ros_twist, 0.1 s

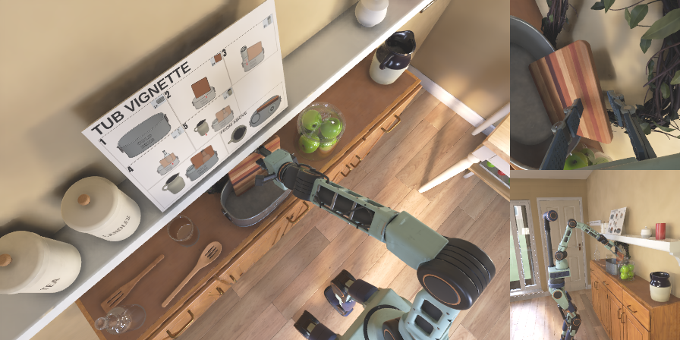R 676 -87 218, 73 -10 -67, 67 -9 74, 52. Base. Camera 384 212 1154, 26 -25 -93, -70 -72 0

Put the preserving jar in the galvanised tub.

twist: {linear: {x: -0.120, y: 0.000, z: 0.051}, angular: {x: -0.05, y: -0.07, z: 0.00}}
gripper: {position: 0.058}
cmd_vel: {linear: {x: 0.000, y: 0.000}, angular: {z: 0.00}}
